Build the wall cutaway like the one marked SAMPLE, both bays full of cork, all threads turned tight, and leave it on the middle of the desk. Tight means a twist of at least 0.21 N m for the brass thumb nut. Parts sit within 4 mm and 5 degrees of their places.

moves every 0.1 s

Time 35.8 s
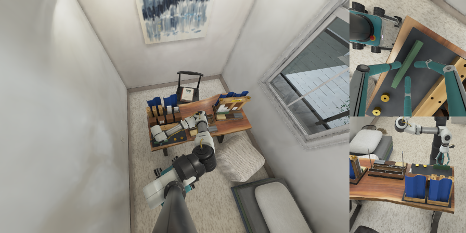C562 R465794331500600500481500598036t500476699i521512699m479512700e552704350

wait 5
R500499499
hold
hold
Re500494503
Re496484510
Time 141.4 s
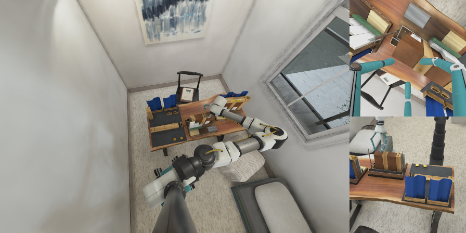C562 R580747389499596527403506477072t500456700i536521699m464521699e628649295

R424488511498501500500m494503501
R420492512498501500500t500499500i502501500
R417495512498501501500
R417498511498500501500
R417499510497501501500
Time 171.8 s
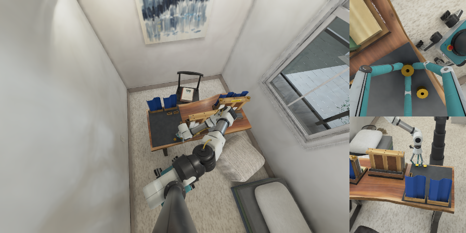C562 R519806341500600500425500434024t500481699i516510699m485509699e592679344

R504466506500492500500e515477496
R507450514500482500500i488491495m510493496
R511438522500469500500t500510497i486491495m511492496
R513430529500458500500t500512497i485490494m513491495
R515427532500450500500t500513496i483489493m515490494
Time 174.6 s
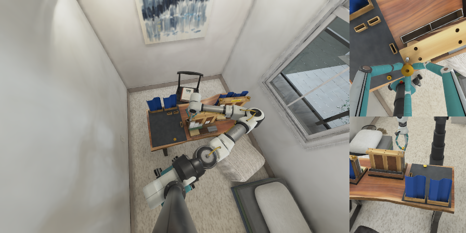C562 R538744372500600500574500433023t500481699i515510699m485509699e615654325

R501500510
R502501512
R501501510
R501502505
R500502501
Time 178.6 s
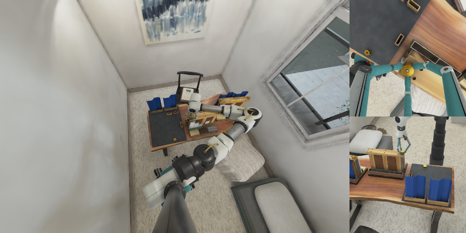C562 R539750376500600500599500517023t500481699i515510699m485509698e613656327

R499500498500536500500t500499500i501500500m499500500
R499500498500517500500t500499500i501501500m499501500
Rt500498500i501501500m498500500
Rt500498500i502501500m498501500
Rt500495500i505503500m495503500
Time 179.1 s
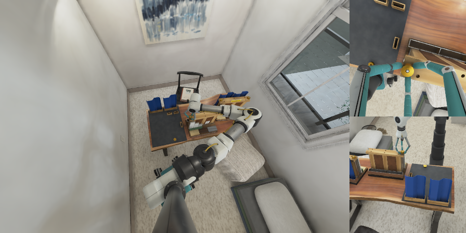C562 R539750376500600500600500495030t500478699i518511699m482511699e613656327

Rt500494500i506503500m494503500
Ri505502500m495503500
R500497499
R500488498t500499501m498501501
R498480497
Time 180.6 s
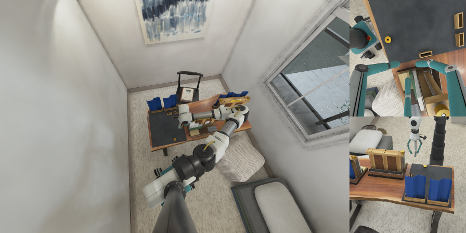C562 R517763357500600500546500589044t500472700i524514699m475515700e604664337

R470554464500433500500
R470556463500434500500
R470558463500436501500
R471558463500441501500e467533514
R475555467500451501500
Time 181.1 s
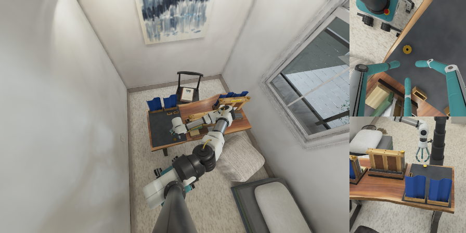C562 R505787343500600500457500590044t500472700i524514699m475515700e590678345

R480549473500462500500
R486539482500477500500
R492529489
R496517495501496501500
hold
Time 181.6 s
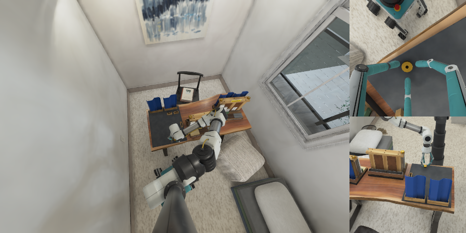C562 R501801337500600500434500575044t500472700i524514699m475514700e581687347

hold
hold
R500500499
R501504499500501500500
R503508499t500504500i498499500m503498500
R502513499t500509500i493496500m507495500
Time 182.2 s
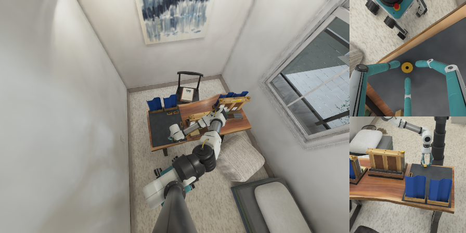C562 R501803337500600500434500575042t500473700i524514699m476514700e581688347

R501514498t500503499i499499500m501499499
R500511498t500506498i493496498m507496498
Rt500503500i498499500m502499500
Ri497498501m503499501
Rt500497501i503501501m502499501
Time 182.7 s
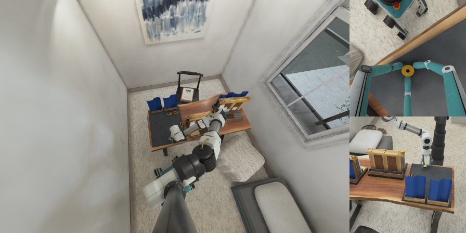C562 R501807337500600500434500576028t500481700i518510700m483510700e581690347

Rt500501500i499499500m502499500
Rt500506498i493496498m506496498
Rt500511497i488493496m510494496
Rt500507498i491495497m508495497
R502494499t500508497i489494496m511494496
R506484500t500509497
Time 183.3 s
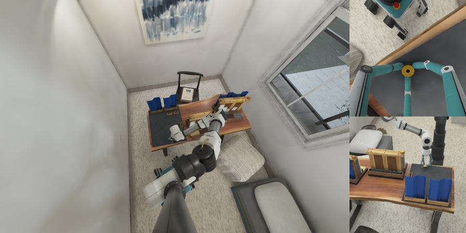C562 R502807337500600500434500576024t500482699i517510699m484509699e581690346

R518474503500495500500i489493496m511493496e522475498
R534468507500486500500i488493496m512493496
R552466511500475500500i487492495m513492495
R565466514500465500500t500511497i485491494m515491494
R574467515500456499500t500512497i484491494m516490494
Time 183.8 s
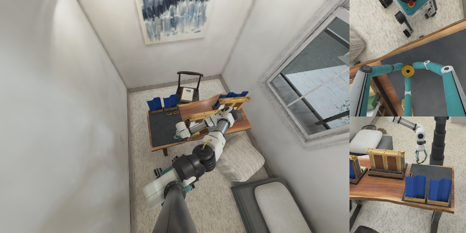C562 R517795341499600500419499558024t500483699i517510699m485509699e596676342

R576468515500450499500
R576467515500446499500
R573465516500445499500
R568461519500445499500
R564457523500446499500
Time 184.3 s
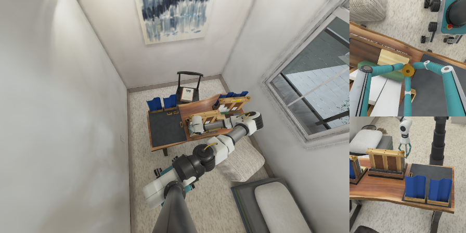C562 R547781348500600500401500488024t500483699i517510699m484509699e618657320

R561453528500447499500e530470445
R560451531500448499500e523477449
R559450534500449500500
R559449535500450500500
R557450537500452500500
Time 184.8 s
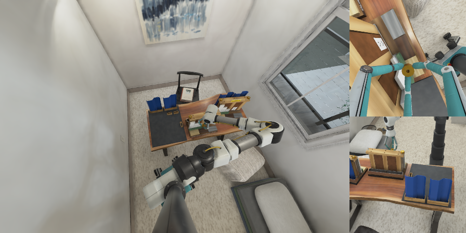C562 R573761361499600500435500424024t500483699i517510699m484509699e627647299

R556452539500455499500e505493483
R554457542500458499500e502499494
R553462545500462499500e499503504
R549470545500467500500e497504511
R542478541500473500500e495505517
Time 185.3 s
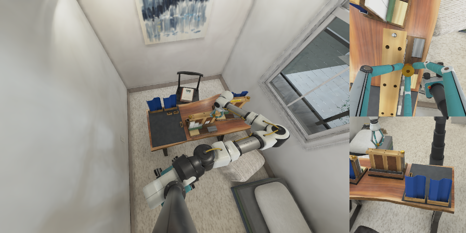C562 R596745379499600500488499401024t500483699i517510699m484509699e628646296

R533489532501481499500e495506517
R522500522501489499500
R513506512
hold
hold
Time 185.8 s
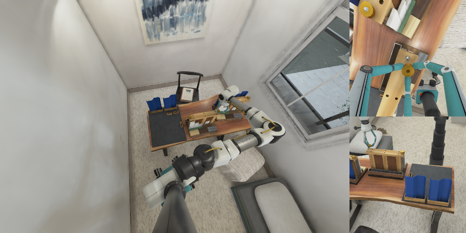C562 R606744388499600500505500400024t500483699i517510699m484509699e626647301

hold
hold
R504500502
R508501506
R510502507
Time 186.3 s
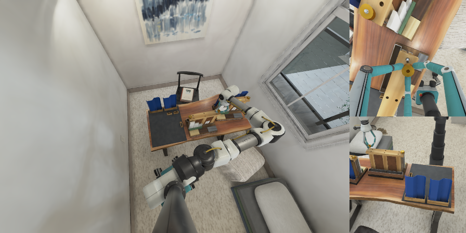C562 R607745390500600500505500400024t500483699i517510699m484509699e626647302

R509502506
R505502503
R502502500
R500504499m517491493
R499506499
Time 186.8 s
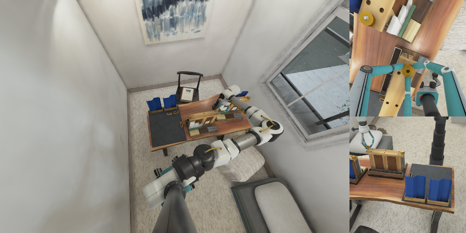C562 R610746391500600500505500400024t500483699i517510699m485509699e626648303

R499505499
hold
R499500498
hold
hold
R499502498500488500500
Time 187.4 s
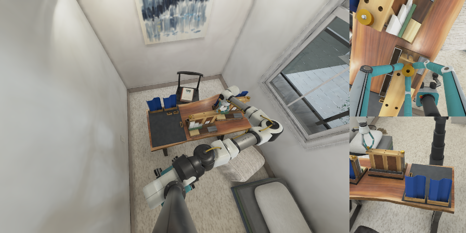C562 R610748391500600500505500400023t500483699i517510699m485509699e625648303

R499506498500483500500m515491494
R499506498500504500500
R499503498500536500500
R499500498500562500500
R500500498500573500500i482493494m514490495e499502503
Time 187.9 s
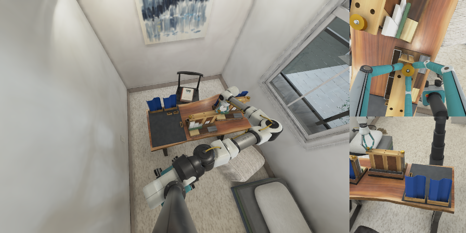C562 R610750391500600500483500401023t500482699i517509699m486510698e625648304

R500500498500576500500
R500500498500577500500
R499500498500578500500e499502503
R499500498500578500500
R499500497500578501500
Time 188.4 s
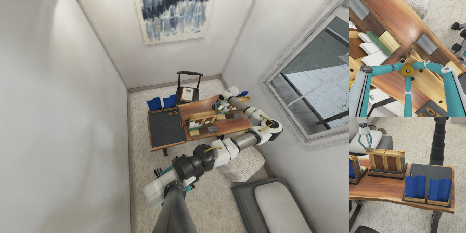C562 R610750391500600500405500470023t500482699i516510699m485510699e625648304

R499500497500578501500e500503501
R499500497500578501500
R499500498500578500500i484492494m515489494
R499500498500577500500
R498500498500577500500
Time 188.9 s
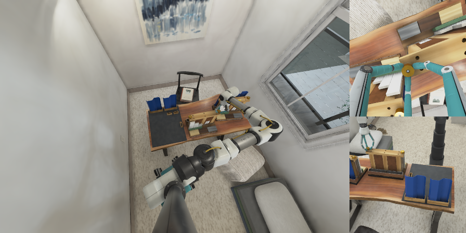C562 R610750391500600501430500572023t500483699i516510698m485509699e625648304

R498500498500578501500e499502503
R499500498500578501500
R499500498500578501500
R499500498500577500500i485491495m515490494
R498500498500578500500e499502503
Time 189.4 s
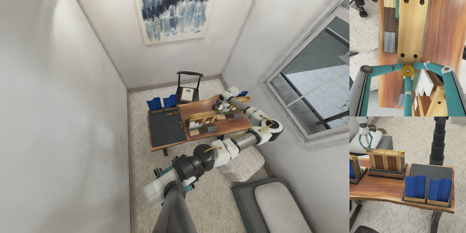C562 R610750391500600500533500594023t500483699i516510699m485509699e625647304

R498500498500578500500
R498500498500578501500
R498500498500577501500
R498500498500577500500e499502503
R499500499500578500500
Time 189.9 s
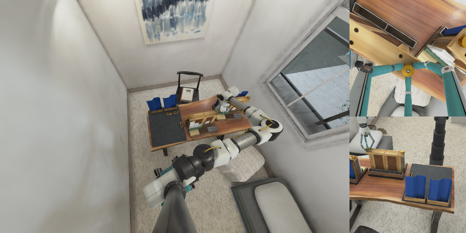C562 R610750391500600500599500513023t500483699i517510699m486510699e625647304

R499500499500578500500i483491494m513488494
R499500499500574500500t500509497i487493496m510491496
R499500498500557500500t500503499i496498499m504497499e499502503
R499500498500536500500t500499500i501500500m500501500
R499500498500518500500t500499500i501501500m499501500
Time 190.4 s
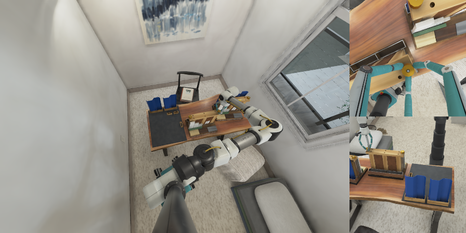C562 R610750391500600500570500429025t500482699i518510699m485511699e625648304

Rt500499500i501501500m498501500
Rt500498500i502501500m497501500
Rt500494500i504503500m495502500
Rt500492500i505503500m493502500
hold
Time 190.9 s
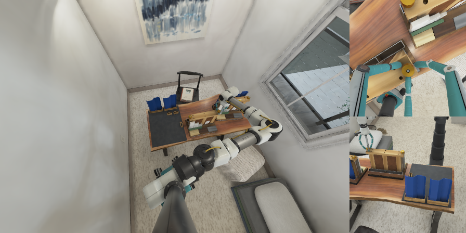C562 R610750391500600500565500424038t500475699i523513699m479513699e625648304

R499498499500496500500
R499497499500477500500m498501500
R500495499500455500500
R500495498500437500500m499500500e500503501
R500496498500430500500
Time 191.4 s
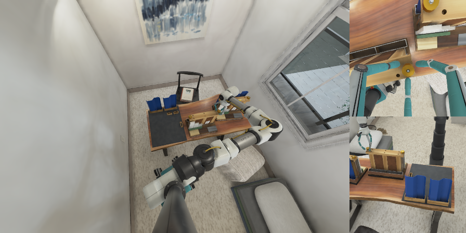C562 R610750391500600500590500456043t500472699i524514699m476514699e625647304

R499498498500428500500
R499499498500428500500
R499499499500428500500
R499498499500428500500
R500498499500428500500e499502503
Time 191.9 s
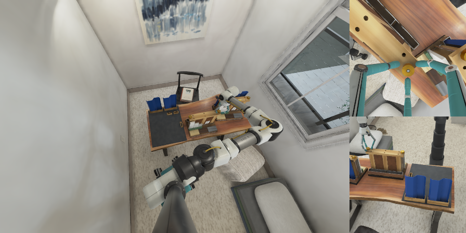C562 R610750391500600500584500554043t500472699i524514699m475514699e625647304

R499498499500427500500
R499499498500427500500
R499499498500427500500e499502503
R499499498500428500500
R499498499500428500500
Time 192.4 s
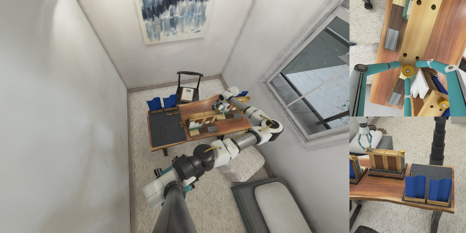C562 R610750391500600500495500600043t500472699i524514699m475514699e625647304

R499498499500428500500e499502503
R499498499500428500500
R499499499500428500500
R500499498500428500500
R499499498500427500500e499502503
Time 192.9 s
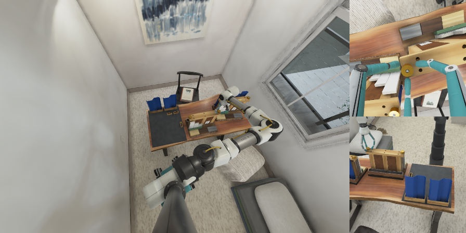C562 R610750391500600500412500547043t500472699i524514699m475514699e625647304

R499498498500427500500
R499498499501427500500
R500498499501428499500e500503501
R500499499501428499500
R499498498500428499500
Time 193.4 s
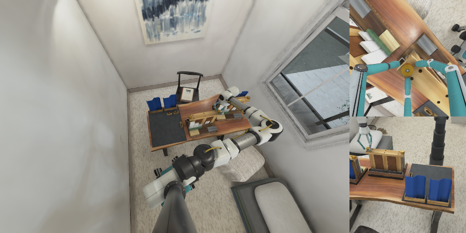C562 R610750391500600500415500447043t500472699i524514699m475514699e625648303

R499499498500428500500
R499498498500428500500t500502500i498499500m501499500
R499499499500428500500t500507500i493496500m506497500e499503503
R499499498500431500500t500511500i490494500m509495500
R499499498500450500500t500500501i500500501m504498500
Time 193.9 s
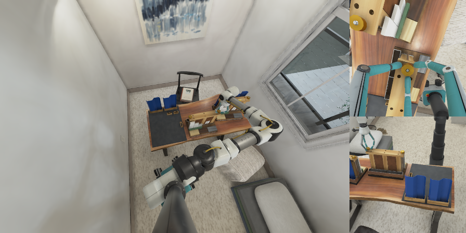C562 R610750391500600500502500400030t500479699i518510699m481511699e625648304

Rt500503499i495497498m504497499
Rt500509497i489492496m509495497
Rt500514496i483490494m514492495
Rt500510497i488493496m509495497
Rt500509498
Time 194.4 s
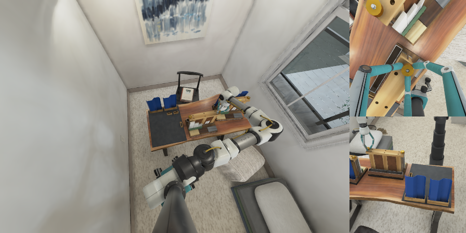C562 R610750391500600500525500403024t500481699i516510699m485509698e625648303

R499498498500513500500
R499498498500536500500t500510497i488493496m510494497
R499498498500559500500t500509497m509495497
R499498498500572500500e499503504
R499498498500576500500
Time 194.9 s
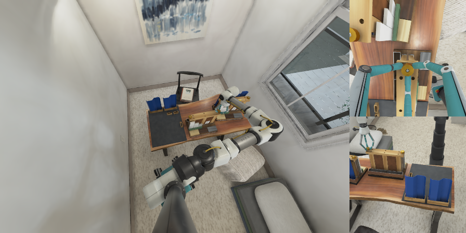C562 R610750391500600500462500407024t500481699i516509699m485509698e625647303

R499498498500577500500
R499498498500577500500
R499498498500577500500e499501503
R499498498500577500500t500509498i488495496m508494497
R499498498500577500500
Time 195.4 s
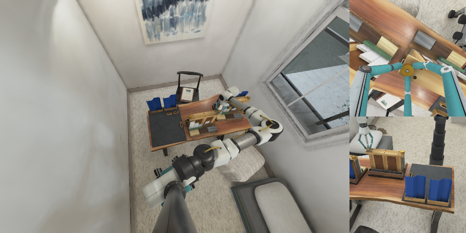C562 R609750391500600500400500492024t500481699i516510699m484509698e625648303

R499498498500577500500e499502503
R499498498500577500500
R499498498500577500500
R499498498500577500500
R499498498500577500500t500508498m510493497e499503503
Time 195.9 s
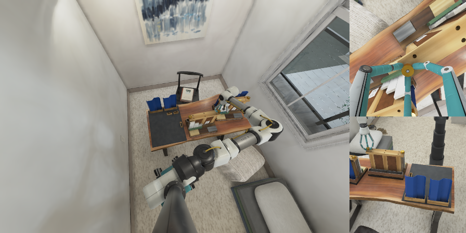C562 R610750391500600500448500586024t500482699i515510699m484509698e625647304

R499498498500577501500
R499498498500577501500
R499498498500577500500
R499498498500577500500
R499498498500577500500i488492496m512492496e500503501
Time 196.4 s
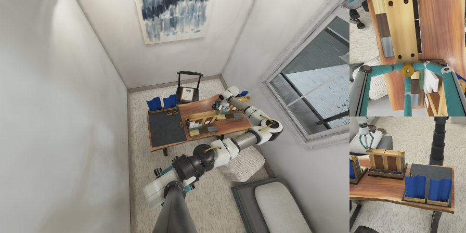C562 R609750391500600500553500585024t500482699i515511699m484510698e625647304

R499498498501577500500t500509497i487491495m514491495
R499498498500577500500t500508498i488492496m512492496
R499498498500577500500t500509497i485492495m513491495
R499498498500577500500t500511496i483492494m514490494
R499498498500577500500i482491493e499502503
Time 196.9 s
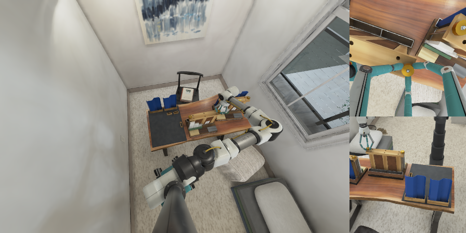C562 R609750391500600500600500490024t500482698i516510699m485510698e625648304

R499498498500577500500t500509498i485493495m512491496
R499498498500566500500t500504499i492496498m506495498
R499498498500547500500t500501500i499500500m500500501
R499498498500526500500t500499500i501501500m499501500
Rt500499500i501501500m498501500
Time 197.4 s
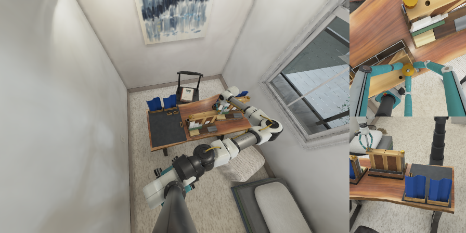C562 R609750391500600500567500425027t500480699i519511700m484511699e625647304

Rt500498499i501501499m498501499
Rt500498500i501501500m497501500
Rt500494500i505503500m494503500
Rt500494501m494502501
Rt500495501m495502501
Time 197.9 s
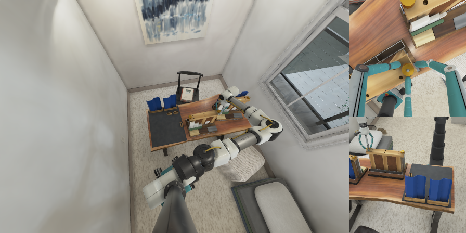C562 R610750391500600500566500425041t500474699i524514699m477514699e625647304

R499499498501486500500
R499499498501463500500
R499499498500443500500e499503503
R499498499500432500500
R499498499500429500500
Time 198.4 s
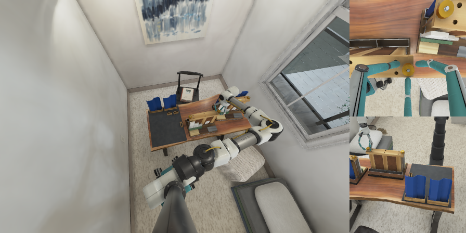C562 R610750391500600500597500477043t500472700i524514699m476514699e625647304

R499498499500428500500
R500499498500428500500e499502503
R499499499500428500500
R500499499500428500500
R499498499501427500500
